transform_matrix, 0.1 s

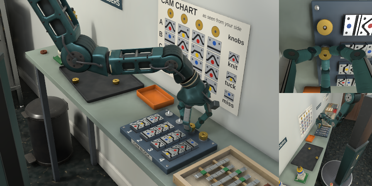R 548 4 48, 0 0 -100, -99 -14 0, 20, tips 0 -19 151, 15 9 151, -16 9 151. Base. Camera 462 -976 729, -7 86 -50, 100 7 -1
matrix: 0.144 -0.990 -0.001 0.548 -0.990 -0.144 -0.001 0.004 0.001 0.001 -1.000 0.048; gripper: 0.020; thumb: 0.000 -0.019 0.151; index: 0.015 0.009 0.151; middle: -0.016 0.009 0.151
base: 0.000 0.000 0.000

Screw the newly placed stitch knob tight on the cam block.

matrix: 0.150 -0.989 0.002 0.548 -0.989 -0.150 -0.003 0.003 0.003 -0.002 -1.000 0.049; gripper: 0.005; thumb: 0.000 -0.013 0.148; index: 0.010 0.004 0.148; middle: -0.010 0.004 0.148
